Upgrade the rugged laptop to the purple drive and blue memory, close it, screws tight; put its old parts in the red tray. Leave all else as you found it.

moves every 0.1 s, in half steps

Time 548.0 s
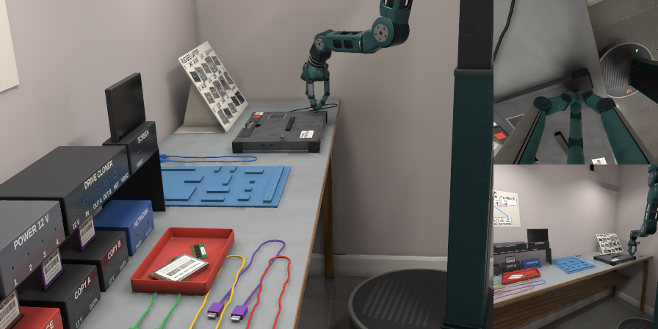C519 R547642804501600500552500414000t500493652i505503653m494503654e597572740

hold
hold
R500508500
R500514500498506500500
R500510498498534500500
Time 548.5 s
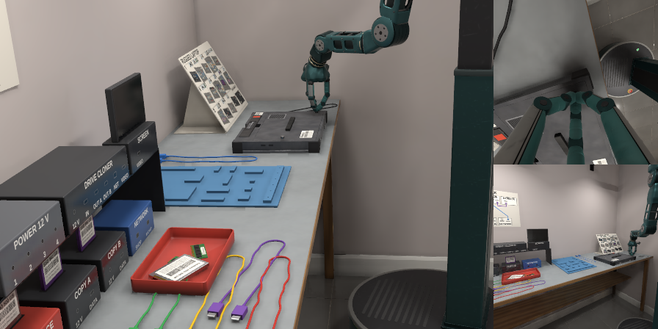C519 R547642804500600500547500412000t500493652i505503653m494503654e597572740

R500510498500564500500i477487483m524486482
R498510498500584500500
R498510498500598498500
R498510498500606498500
R498510500500606500500
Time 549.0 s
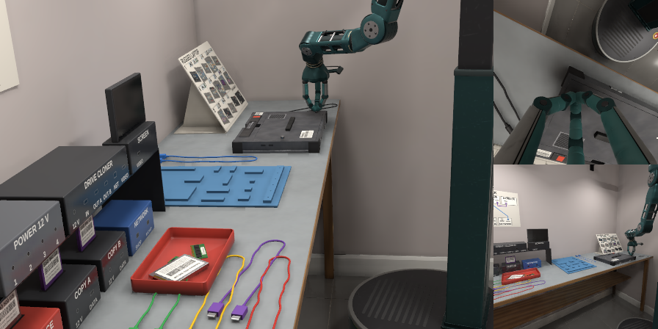C519 R547643804500600500464500407000t500493652i505503653m494503654e589570744

R498510500500606500500i477487484
R498510500498608500500
R498510500498608498500
R498510500498608498500
R498510500500608498500
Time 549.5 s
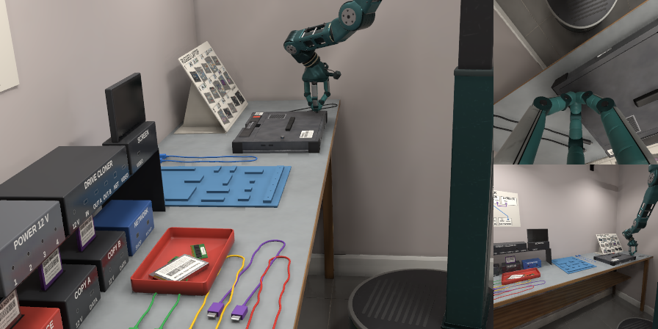C519 R547643804500600500402500480000t500493652i505503653m494503654e575561758

R498510500500608500500
R500510500500608500500
R500510500500608502500
R500508500500606502500
R500508500500608502500
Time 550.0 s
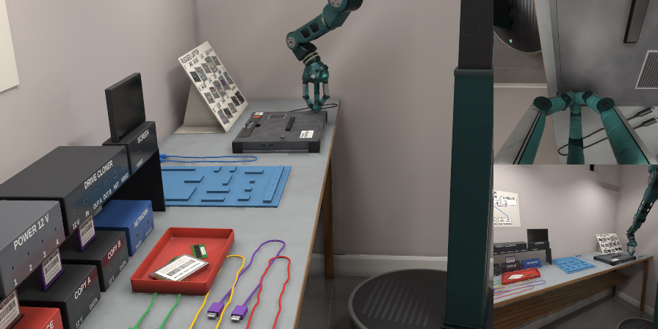C519 R546643804500600502431499572000t500493652i505503652m494503654e568548773

R500508500498608502500
R500508500498608500500
R500510500498608500500
R500510500498606500500
R500510500500606500500
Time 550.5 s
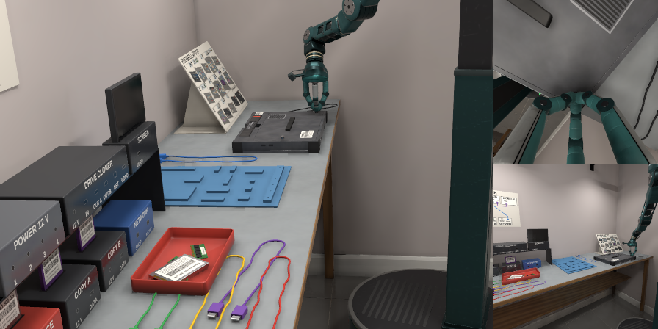C519 R547643805501600500524500597000t500493652i505503652m494503654e579555772

R500510500500608500500
R500510498500608502500
R500510498500608502500
R500510498500608500500
R500510498500608500500
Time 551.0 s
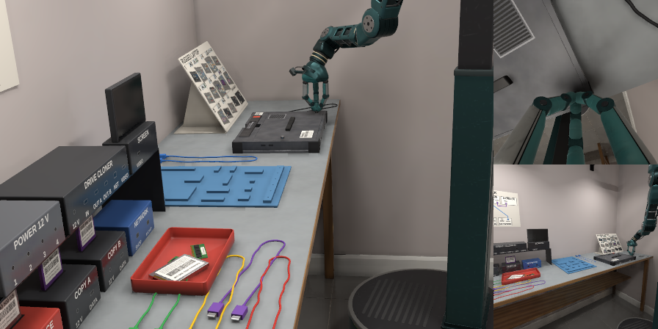C519 R547643805501600500591499541000t500493652i505503653m494503654e592567756

R500510498500606500500
R500510498500606500500
R500510498502602500500
R500510498502594500500
R500510498500584500500
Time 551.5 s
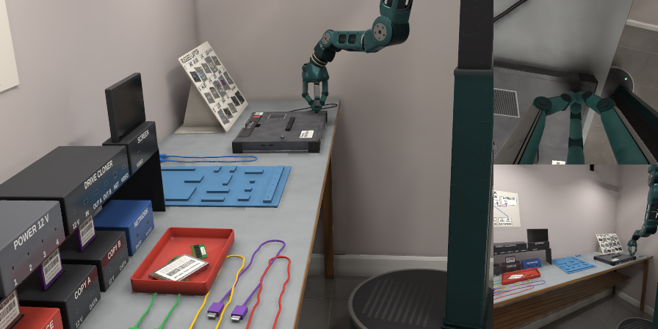C519 R547643805500600500582500442000t500493652i505503653m494503654e597572742

R500510498500554500500
R500510498500522500500
hold
hold
R500502498
R500496498498494500500
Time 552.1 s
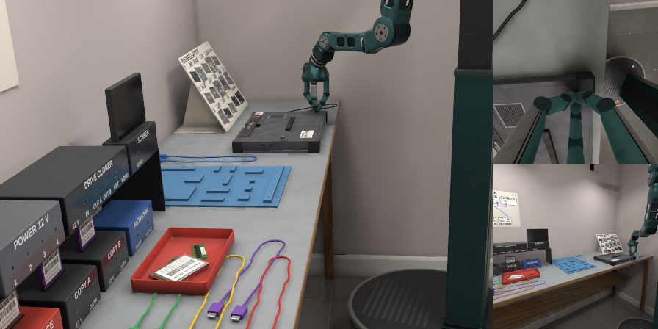C519 R547643804500600500571500429000t500493652i505503653m494503654e598572740

R500496500498466498500i478487484m523487483
R500496500500434500500
R500498500500412502500
R500498502500400500500
R500500502500396500500
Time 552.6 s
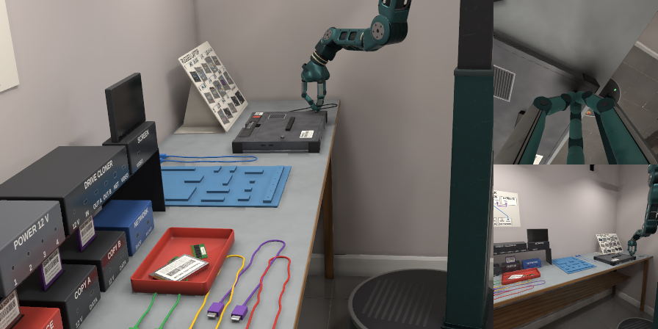C519 R547642804501600500599499485000t500493652i505503653m494503654e596571746

R499500504500394502500
R499500504498394500500
R500500502498394500500
R500500500498394500500
R500498500498394500500
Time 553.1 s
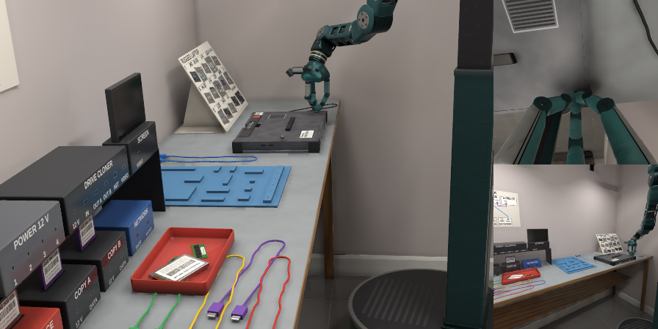C519 R547642804500600500566500575000t500493652i505503653m494503654e588564762

R500498500500394498500
R500500500500394498500
R500500500498394498500
R498498500498394500500
R498498500500394500500
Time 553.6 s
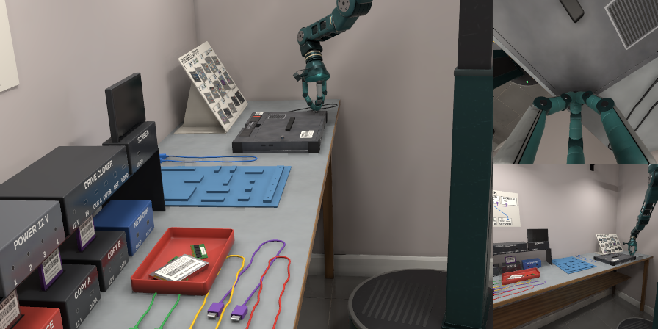C519 R547642804500600500481500598000t500493652i505503653m494503654e574551775

R500498500500394498500
R500500498500394498500
R498500500500394500500
R500500498500394500500
R500500498500394500500
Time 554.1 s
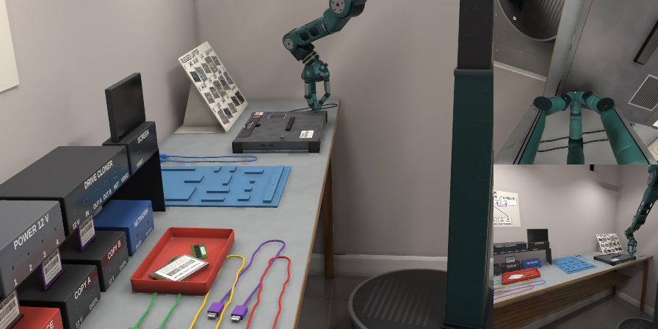C519 R546642805500600499404500527000t500493652i505503653m494503654e570554767

R500502498502394500500
R500500500502396500500
R500500498502396500500
R500502498500394500500
R500502498500394500500
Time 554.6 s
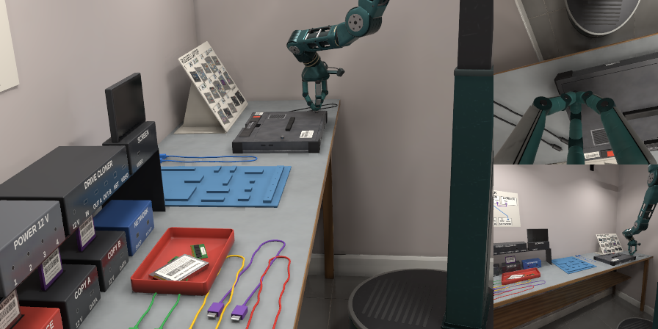C519 R547642804501600499426500433000t500493652i505503653m494503654e581566751

R500500500502394500500
R500500500502394502500
R500500498500394502500
R500500498500400502500
R500502500500408502500
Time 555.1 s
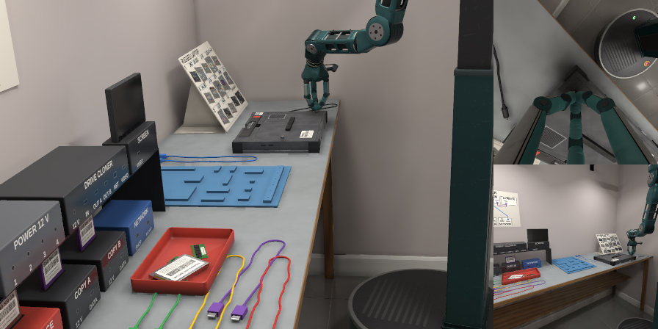C519 R547642804501600500507499400000t500493652i505503653m494503654e594572741

R500502500500420502500
R500500502500452502500
hold
hold
R502500498500500500500
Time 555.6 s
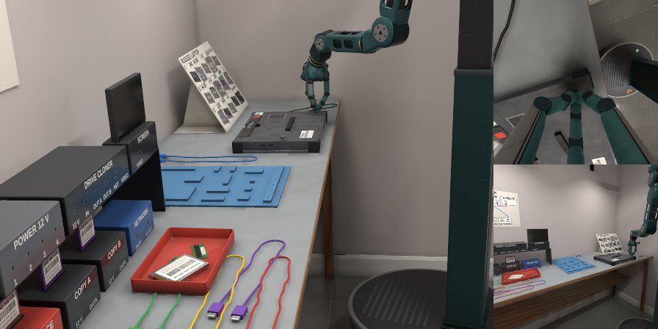C519 R546642805501600500551500414000t500493652i505503653m494503654e597572740

hold
hold
R500510500
R500520500500506500500
R500514500500534500500
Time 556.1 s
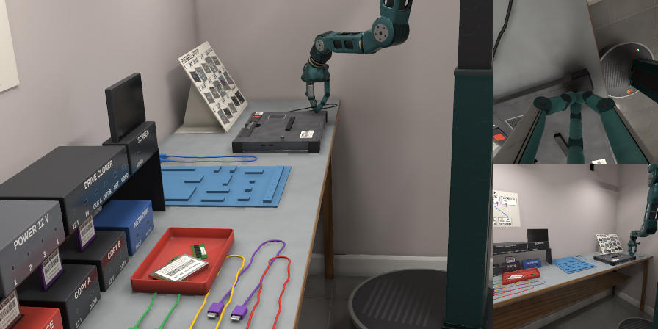C519 R547643804500600500550500413000t500493652i505503653m494503654e597572740

R498500500500498500500i477487484m524486482
Rt500513493i482490488m520489487
R499502504t500505497i492496495m509495494
Rt500500499i501500499m500500498
Rt500499500i502501499m499501498
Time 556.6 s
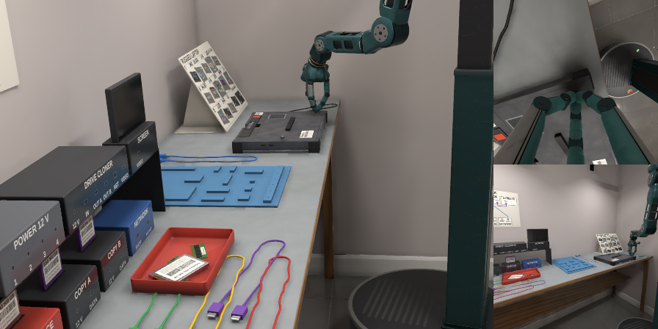C519 R546643805500600500551500414000t500492653i505503653m493504654e597572740

hold
hold
R500502500
R500506498
R500510498500504500500
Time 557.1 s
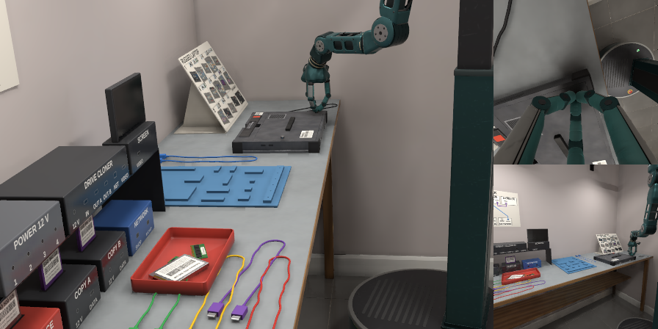C519 R547643805500600500551500414002t500491653i508504653m492505653e597572740

R500510498498532500500
R500508498498562500500
R500508498498582500500
R500508498500596500500
R500508498500604498500t500501500m501499501
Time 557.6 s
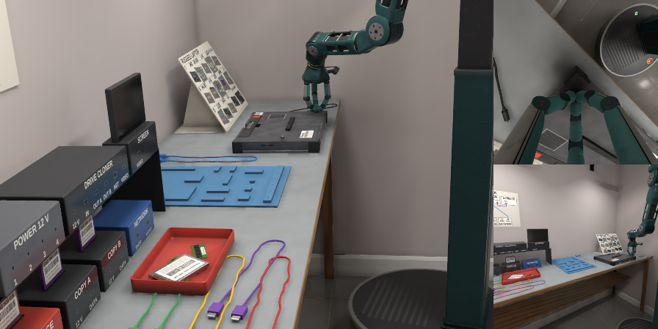C519 R547644805499600499495499400001t500491653i508504652m492504652e592571742

R498508498500608498500
R498508500498608498500i499499501
R500508500498608498500t500502499
R500508500498608498500
R500508500498606498500
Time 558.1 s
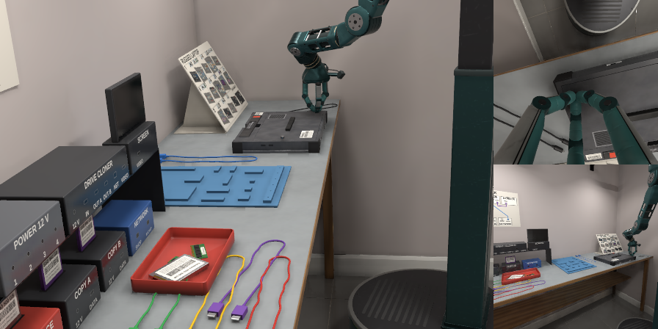C519 R547643804499600500413499451001t500491653i508504653m493504653e577564754

R500508500498606498500
R500508500498608498500i499499500
R500508500500608500500
R500508498502608502500t500503499
R502508498500608502500
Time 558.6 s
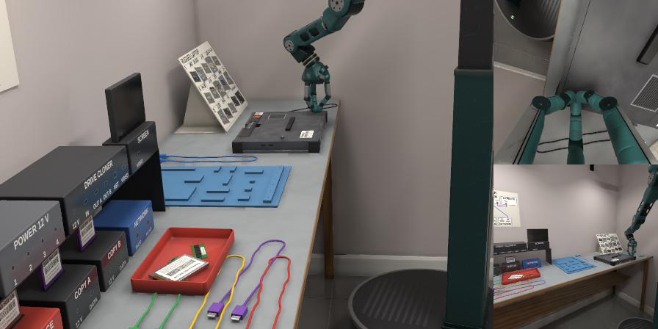C519 R546644805499600502412498547001t500491653i507504653m493504653e568551771

R502508498498606502500t500503498i499499499e502458555
R502508498496606499500e517480537
R500508500496608499500e542520506
R500508498496608499500
R503508496498608502500
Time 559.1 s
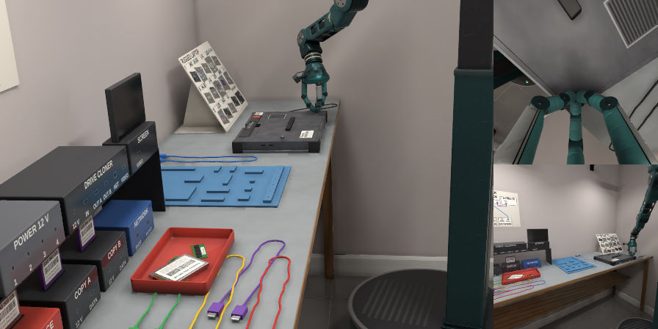C519 R546644805501600500493500600001t500491652i508504653m493504653e575551776

R503508496500608502500t500503499i499500499m500500499
R500508498500606502500i499500500
R498508498500606500500
R500508500500608500500t500500501
R500510500500608502500t500502499i495497497m505497497
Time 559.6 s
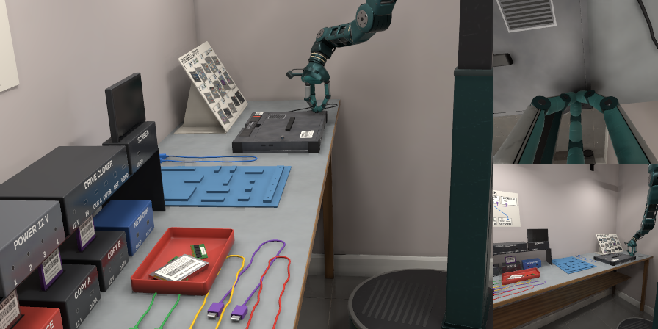C519 R547644805501600500580500560001t500493652i508505653m492505652e590565760

R500510498500608500500t500504498i493496495m508495496
R500510498502608500500
R500512498502606500500i493496496
R500512498500602500500t500504498i492496496m508495496
R500512498500594498500t500505497i491495495m509495495
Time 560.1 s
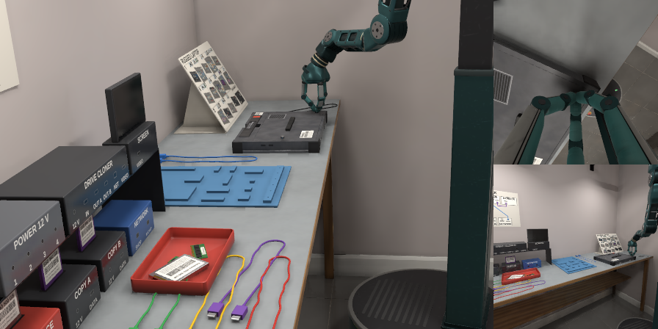C519 R547644804500600499594500466000t500493651i507504651m493504652e597571745

R500512500500586498500t500506497i490494494m510494494
R498512500502558500500t500507497i489494494m511494494
R498512500502524500500t500508496i488493493m512493493
Rm513493493
Rt500509495i486492491m514492491
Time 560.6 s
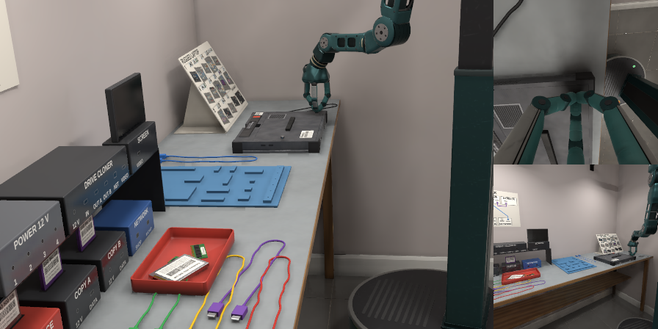C519 R547644804500600500571500430000t500493651i507504651m494504651e598572741

Rt500510495i485492491m515491491
R500504500i485491490m515491490
R500492500
R500490500498476500500i486492491m514492491
R500494500500440500500t500498501i501501501m499501501
R500498500500418500500t500501500i498499499m502499499
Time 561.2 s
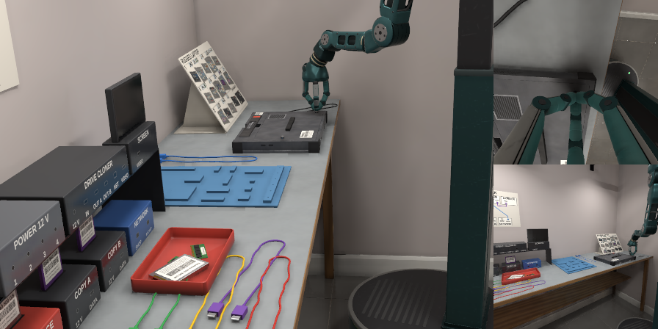C519 R547642804501600499584499446000t500493651i507504652m494504652e598572741

R500498502500404502500t500499501i501501501m499501501
R499498504500396502500
R499500504500394500500
R498500502500394500500
R500500502500394500500
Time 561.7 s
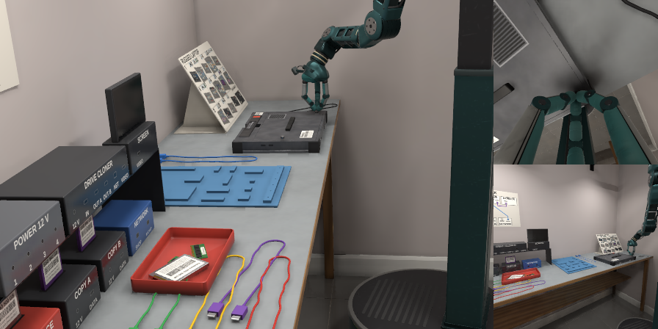C519 R547642804500600500592500538002t500491653i508505653m492505653e593568754

R502500502498394500500
R500498500498394500500
R500498500498394500500
R500500500500394498500
R500500500500394498500
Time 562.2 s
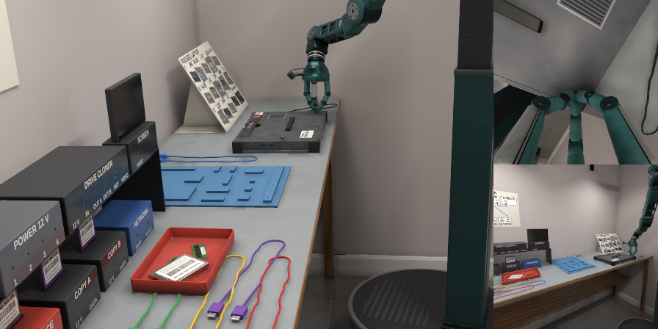C519 R547642804499600500527500596002t500491653i508505653m492505653e581557770

R500500500500394500500
R500498500502408500500
R500498498502448500500
hold
R500500500500498498500
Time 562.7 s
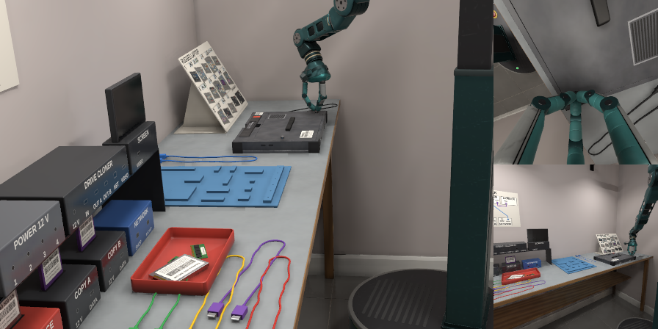C519 R547642804499600501455499589002t500491653i508505653m492505653e574551774

hold
R498500502
hold
hold
R500508498502500502500
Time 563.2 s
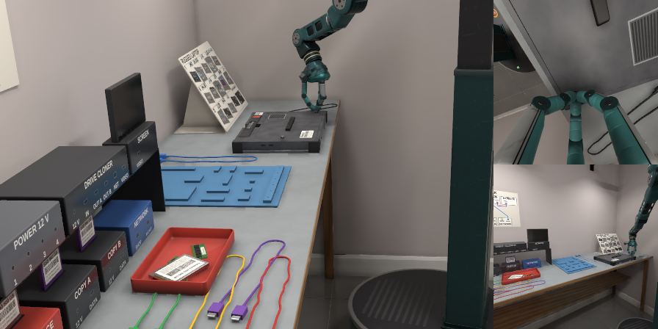C519 R547642804500600501455499589002t500491653i508505653m492505653e572550774

R502516498502508502500
R502514500498546500500
R500508500496584497500i499499500
R500508500496602497500
R500510500498608500500
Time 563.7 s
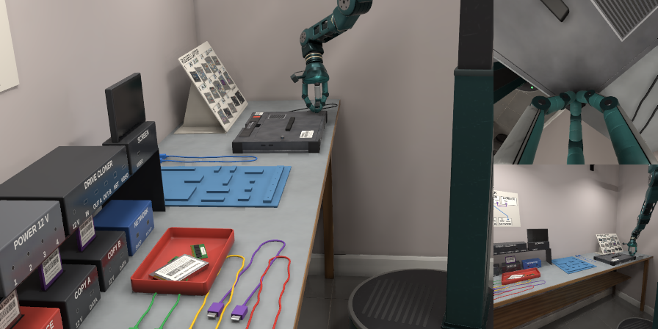C519 R547644805501600500506500600002t500491653i508505653m492504652e578553774

R500514498500608502500i498499499m501500500
R501514496502608502500
R500516498500608500500t500502500
R500514498500608500500
R500514498500608500500
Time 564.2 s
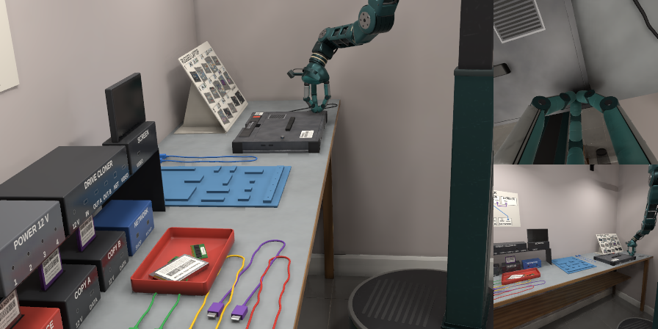C519 R547644805501600500588499548002t500491653i508505653m492505652e591566758

R500516498500608500500t500502499i497498498
R502514498500608500500m502499500
R502514498502606500500
R500514498502598498500
R500514498500588498500i497498499m503498500
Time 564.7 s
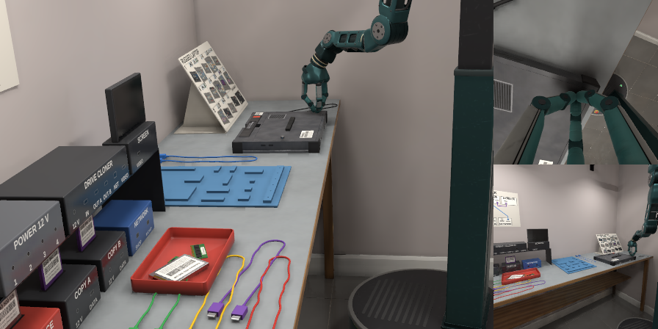C519 R547644805500600500589499455002t500492652i508505652m491505653e597572743

R500514498500568500500i496498499
R500514498502534500500m504498499
R500514498500510500500
Rt500501500m505497498
hold
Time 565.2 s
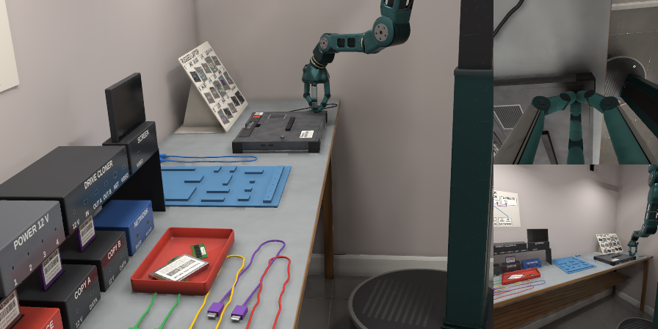C519 R547644805499600500571500430002t500492652i508505653m491505654e597572741

R500506498m506497497
R500490498
R500472500
R500458500i498499499m503498498
R500462498t500501500i499500500m501500499
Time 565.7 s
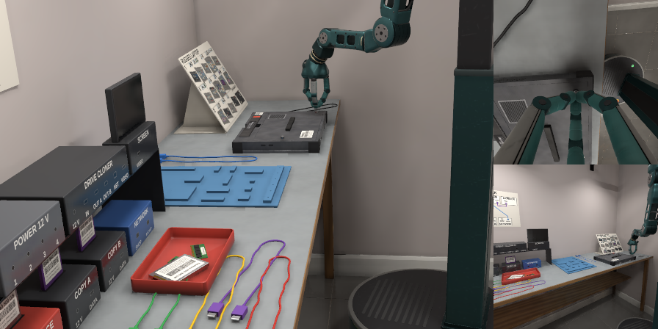C519 R547640805500600500571500430000t500491653i507504653m493504653e598573740

R500480498
Ri500500499
Rt500500499i500500499m501500499
hold
Rm501500500
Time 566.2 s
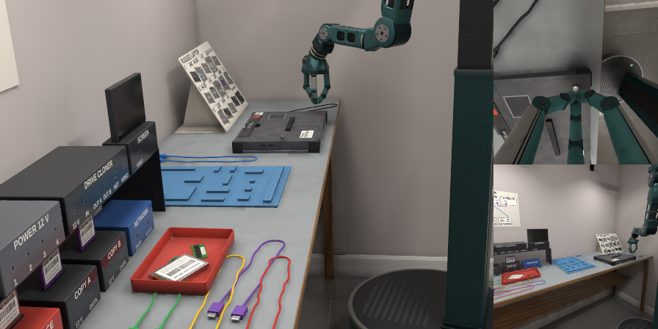C519 R547636804500600500571500429002t500491652i508505653m492505653e598573739

R500500500500496500500
R500506500500466500500
R500516500500432500500
R502520500500412500500
R502520502500402500500
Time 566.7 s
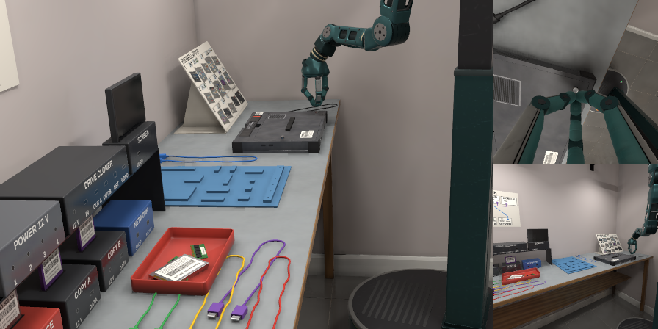C519 R547639804501600499594499466002t500491652i508505652m492505653e598572743

R499518504500396502500
R498514502500394502500
R500510502500394500500
R500506502500394500500
R500506502500394500500
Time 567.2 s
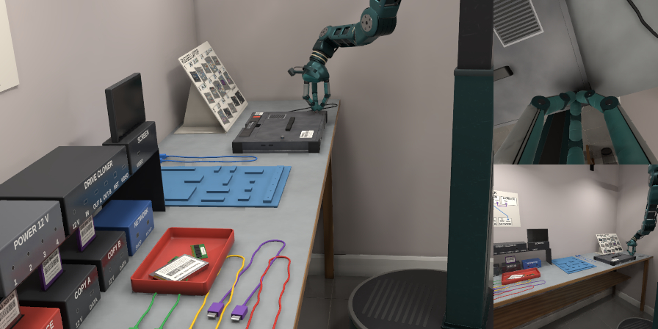C519 R547642804500600500585499552002t500491652i508505652m492505653e590566759

R500508500498394500500
R500508500498418500500
R498510500498462500500
R500512500500514500500t500501500i499499500
R500514500500566498500
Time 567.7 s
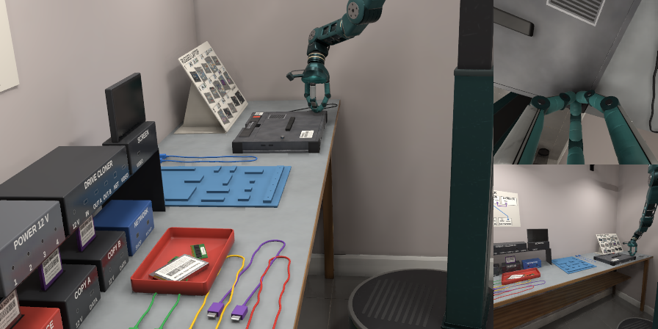C519 R547644805500600500539501592002t500491652i508504652m492505653e583559769

R500516498500598498500m501499499
R500516498500608500500
R500516498500610500500
R500516498500610500500
R500514498500610498500i498499500m503499499
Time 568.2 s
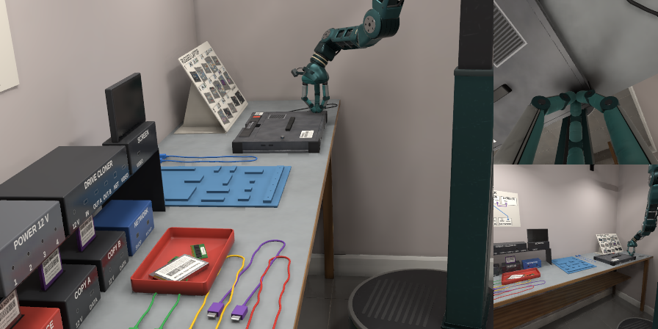C519 R547644805500600499598500521002t500491652i508505653m491505653e594569753

R502514498500610498500
R502514498502604500500
R503514496502594500500t500502500m504498499
R501514496502582500500i497498499
R498514498502552500500t500503500m505497499
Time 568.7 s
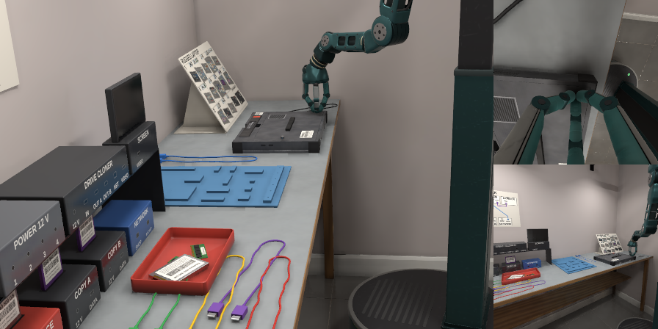C519 R547644805500600500577499436004t500490653i509505654m491505653e597572742

R500514498500522500500
R500514498t500503499i495497498
Rt500504499
R500512498t500504498m506497498
R500498498i495497497
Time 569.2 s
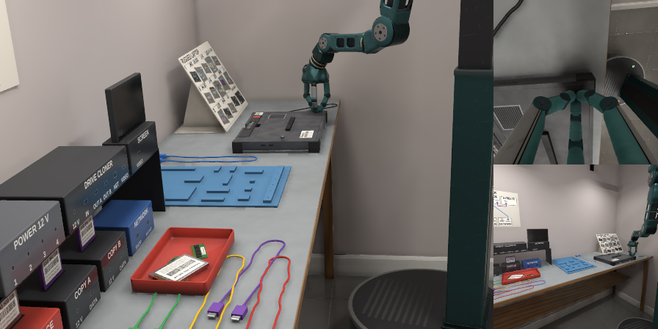C519 R547644805501600500571499430003t500490654i509505654m491505653e597572741

R500482498t500504498i494497497
R500466500t500504498i495497497m506497497
R500456500t500501499i499499499m502499499
R500468498t500500499i500500499m500500499
hold
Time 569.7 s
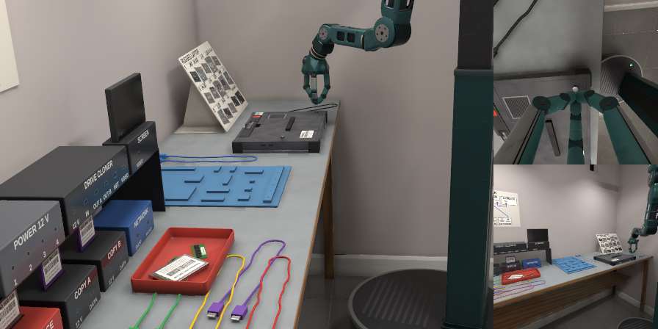C519 R547636804500600500571499429001t500491653i508504653m493504653e598573739

hold
Rt500501500i499500500
hold
hold
R489500490500460500500
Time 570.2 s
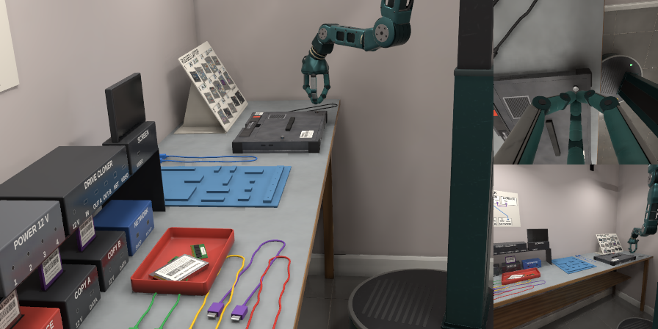C519 R546636804501600499573499432002t500491653i508505653m492504653e598573740

R477500480500418500500
R471500477500404502500
R469500479500404502500
R467498481500404502500
R467498479498404502500
